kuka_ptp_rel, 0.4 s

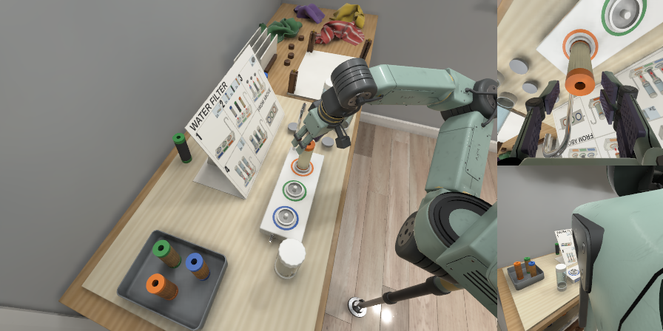R joints 66 105 -56 130 -73 101 -105, 596 12 170, 30 -3 -95, 10 100 0, 56. Torso joints 615. Base. Camera 299 396 685, 50 -31 -81, -55 -84 -2

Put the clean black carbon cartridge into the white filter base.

PTP_REL {A1 -8.26, A2 7.21, A3 0.69, A4 -6.92, A5 3.89, A6 0.74, A7 4.84}
